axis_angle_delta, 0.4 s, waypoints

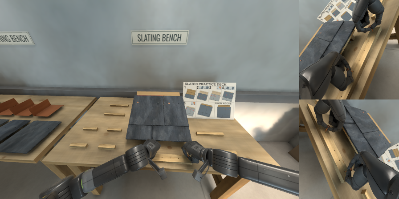R 422 -183 815, 16 -4 -99, 84 53 12, 0, tips 17 37 106, 20 51 108, 7 44 68, -10 41 61, -22 40 55. L 423 1 815, 17 4 -99, -84 53 -12, 0, tips 17 -37 106, 19 -51 108, 7 -43 68, -10 -41 61, -21 -40 55. Base. Head 3 28. Camera 121 3 1365, 84 5 -53, 5 -100 0

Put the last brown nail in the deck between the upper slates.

right position: 2.5 0.1 7.7; rotation: 0.10 -0.99 -0.05 1.0; thumb: 0.0 0.2 -0.1; index: 0.0 -0.2 -0.1; middle: 0.0 0.0 0.0; ring: 0.0 0.0 0.0; little: 0.0 0.0 0.0
left position: 2.3 -0.6 7.5; rotation: 0.01 -1.00 -0.08 1.1; gripper: 0.1; thumb: 0.1 -0.2 -0.1; index: 0.1 0.2 -0.1; middle: 0.0 0.0 0.1; ring: 0.0 0.0 0.1; little: 0.0 0.0 0.0
base: 0.0 0.0 0.0
head: 0.1 0.1
